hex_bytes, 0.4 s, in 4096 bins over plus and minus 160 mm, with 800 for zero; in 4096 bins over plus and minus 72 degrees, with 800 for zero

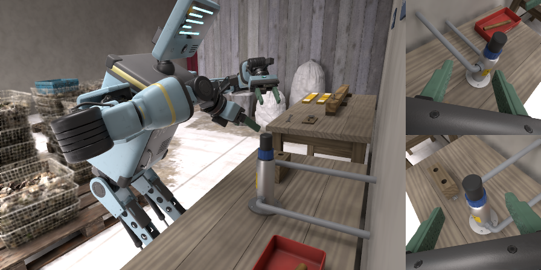R 122 238 810, 70 59 41, 52 -2 -86, 85. L 246 210 1027, 9 57 -82, -99 0 -11, 55. Base. Camera 566, -2 31 95, 100 5 0

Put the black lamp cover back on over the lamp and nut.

done
